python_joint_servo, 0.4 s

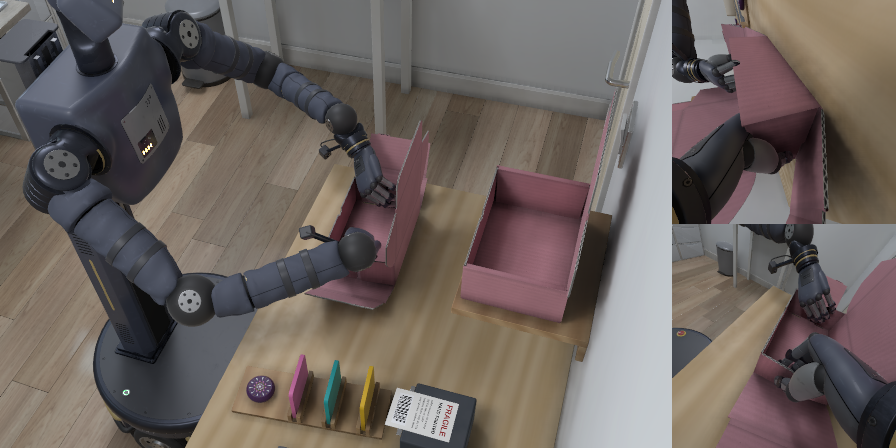R joints 58 16 -55 65 90 -85 -48, 534 -26 42, -28 0 -96, -1 100 1, 0, tips 15 39 123, 24 51 125, 2 50 125, -13 49 120, -28 49 110. L joints 21 43 -33 107 49 -41 -69, 583 193 30, 77 11 -63, -10 99 5, 0, tips 13 -40 124, 21 -53 125, 4 -53 125, -12 -53 121, -28 -52 109. Torso joints 662. Base. Camera 931 -977 1313, -26 62 -74, 94 33 -6
right.servo_j([1.007, 0.286, -0.954, 1.138, 1.570, -1.485, -0.840])
right.gripper.move(0.000)
right.move_thumb(0.015, 0.039, 0.123)
right.move_index(0.024, 0.051, 0.125)
right.move_middle(0.002, 0.050, 0.125)
right.move_ring(-0.013, 0.049, 0.120)
right.move_little(-0.028, 0.049, 0.110)
left.servo_j([0.362, 0.755, -0.574, 1.862, 0.860, -0.711, -1.198])
left.gripper.move(0.000)
left.move_thumb(0.013, -0.040, 0.124)
left.move_index(0.021, -0.053, 0.125)
left.move_middle(0.004, -0.053, 0.125)
left.move_ring(-0.012, -0.053, 0.121)
left.move_little(-0.028, -0.052, 0.109)
torso.move(0.662)
base.move(0.000, 0.000, 0.000)

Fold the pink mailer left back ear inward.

right.servo_j([1.002, 0.281, -0.961, 1.125, 1.562, -1.480, -0.845])
right.move_thumb(0.017, 0.070, 0.107)
right.move_index(0.020, 0.037, 0.118)
right.move_middle(0.005, 0.038, 0.118)
right.move_ring(-0.012, 0.044, 0.118)
left.servo_j([0.360, 0.745, -0.589, 1.817, 0.875, -0.687, -1.222])
left.move_thumb(0.022, -0.056, 0.118)
left.move_index(0.020, -0.046, 0.122)
left.move_middle(0.004, -0.050, 0.123)
left.move_ring(-0.012, -0.052, 0.120)
left.move_little(-0.028, -0.051, 0.109)
